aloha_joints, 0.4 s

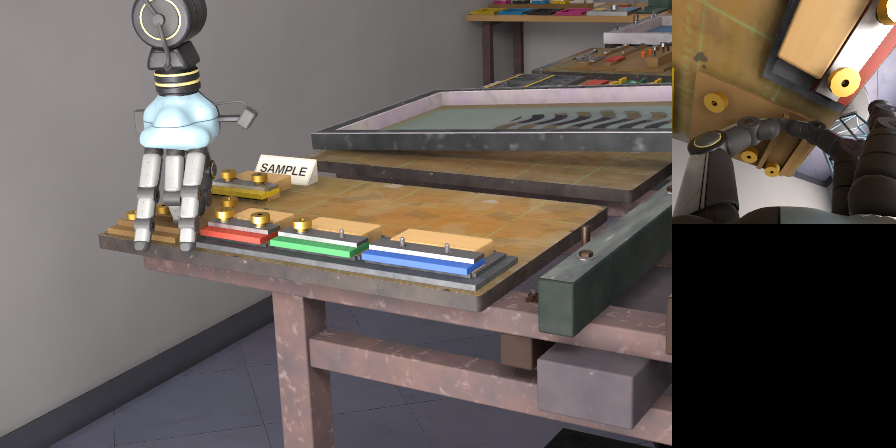R joints -59 30 -34 139 54 22 92, 431 207 19, 2 3 -100, -42 -91 -3, 7, tips 0 -17 158, 30 113 166, 0 13 160, -30 114 166. Torso joints 588. Base. Camera 295 -1281 431, 21 94 -28, 97 -24 -6
[-1.032, 0.527, -0.600, 2.431, 0.941, 0.383, 1.610, 0.05, 0.000, -0.017, 0.158, 0.030, 0.113, 0.166, 0.000, 0.013, 0.160, -0.030, 0.114, 0.166, 0.588, 0.000, 0.000, 0.000]

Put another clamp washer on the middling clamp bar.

[-1.094, 0.482, -0.698, 2.425, 0.837, 0.441, 1.686, 0.00, 0.000, -0.015, 0.157, 0.030, 0.107, 0.170, 0.000, 0.008, 0.158, -0.030, 0.113, 0.166, 0.588, 0.000, 0.000, 0.000]
